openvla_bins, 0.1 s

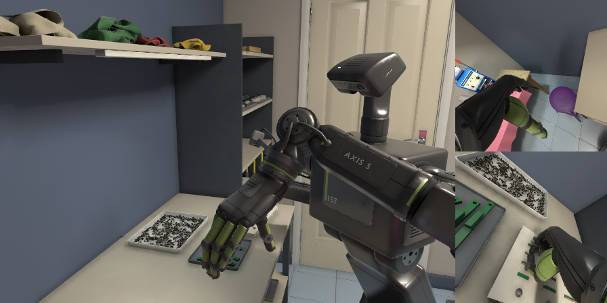R 46 310 1439, 1 97 23, -89 -10 45, 0, tips 18 38 106, 19 53 107, 6 44 65, -10 41 58, -21 41 53. L 21 168 569, 1 97 24, 88 -12 46, 96, tips 15 12 123, 21 -106 124, 4 -106 125, -13 -107 122, -28 -104 102. Base. Camera 662, -1 -97 -24

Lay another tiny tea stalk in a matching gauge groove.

128 128 128 128 128 128 16 128 127 129 127 131 128 128 127 130 128 128 130 128 128 129 128 128 128 128 128 128 255 128 128 128 128 128 128 128 128 128 128 128 128 128 128 128 128 128 128
